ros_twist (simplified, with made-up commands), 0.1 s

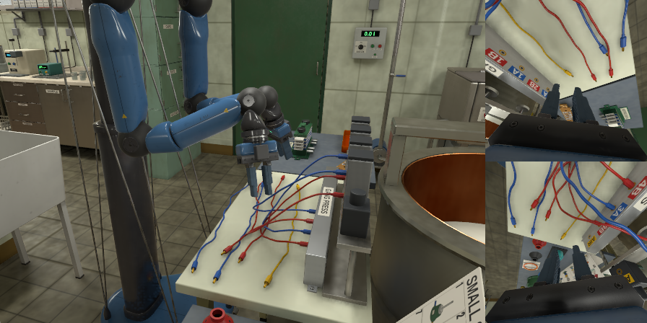R 439 -197 195, 22 -30 -93, 81 59 0, 27. L 420 184 159, 26 27 -92, -73 68 -1, 27. Base. Camera 645 -945 584, -30 88 -37, 95 32 0

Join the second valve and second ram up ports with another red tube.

right_twist: {linear: {x: -0.072, y: -0.041, z: -0.125}, angular: {x: -0.01, y: 0.04, z: -0.75}}
right_gripper: {position: 0.027}
left_twist: {linear: {x: -0.052, y: 0.202, z: -0.032}, angular: {x: 0.02, y: 0.01, z: 0.69}}
left_gripper: {position: 0.027}
cmd_vel: {linear: {x: 0.000, y: 0.000}, angular: {z: 0.00}}
